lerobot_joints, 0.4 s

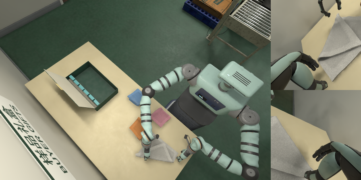R joints 75 38 -67 71 89 -55 18, 625 -69 75, 0 0 -100, 71 70 0, 37, tips 12 14 105, 18 64 106, 3 64 105. L joints 81 53 -92 122 62 -91 133, 459 125 52, 0 0 -100, -100 -8 0, 39, tips 13 -14 104, 17 -65 105, 4 -65 105. Torso joints 237. Base. Camera 766 -162 1257, -34 -23 -91, -69 72 7
{"right_j1.pos": 75.0, "right_j2.pos": 38.2, "right_j3.pos": -66.5, "right_j4.pos": 71.4, "right_j5.pos": 89.3, "right_j6.pos": -55.3, "right_j7.pos": 18.2, "right_grip.pos": 46, "right_thumb_x.pos": 12.2, "right_thumb_y.pos": 14.0, "right_thumb_z.pos": 104.5, "right_index_x.pos": 17.8, "right_index_y.pos": 63.9, "right_index_z.pos": 105.6, "right_middle_x.pos": 3.0, "right_middle_y.pos": 64.1, "right_middle_z.pos": 105.3, "left_j1.pos": 80.9, "left_j2.pos": 53.1, "left_j3.pos": -92.4, "left_j4.pos": 122.2, "left_j5.pos": 61.5, "left_j6.pos": -91.4, "left_j7.pos": 132.6, "left_grip.pos": 48, "left_thumb_x.pos": 13.0, "left_thumb_y.pos": -13.8, "left_thumb_z.pos": 104.4, "left_index_x.pos": 17.5, "left_index_y.pos": -65.0, "left_index_z.pos": 105.0, "left_middle_x.pos": 3.9, "left_middle_y.pos": -65.5, "left_middle_z.pos": 104.8, "t1.pos": 237.3, "forward.pos": 0.0, "left.pos": 0.0, "turn_left.pos": 0.0}

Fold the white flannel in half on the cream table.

{"right_j1.pos": 75.6, "right_j2.pos": 40.2, "right_j3.pos": -67.2, "right_j4.pos": 76.0, "right_j5.pos": 86.6, "right_j6.pos": -56.4, "right_j7.pos": 25.5, "right_grip.pos": 47, "right_thumb_x.pos": 12.3, "right_thumb_y.pos": 13.6, "right_thumb_z.pos": 104.5, "right_index_x.pos": 17.8, "right_index_y.pos": 64.2, "right_index_z.pos": 105.6, "right_middle_x.pos": 3.0, "right_middle_y.pos": 64.3, "right_middle_z.pos": 105.2, "left_j1.pos": 80.9, "left_j2.pos": 53.1, "left_j3.pos": -92.4, "left_j4.pos": 122.2, "left_j5.pos": 61.5, "left_j6.pos": -91.3, "left_j7.pos": 132.5, "left_grip.pos": 48, "left_thumb_x.pos": 12.9, "left_thumb_y.pos": -13.3, "left_thumb_z.pos": 104.4, "left_index_x.pos": 17.5, "left_index_y.pos": -64.8, "left_index_z.pos": 105.0, "left_middle_x.pos": 3.9, "left_middle_y.pos": -65.3, "left_middle_z.pos": 104.8, "t1.pos": 237.5, "forward.pos": 0.0, "left.pos": 0.0, "turn_left.pos": 0.0}
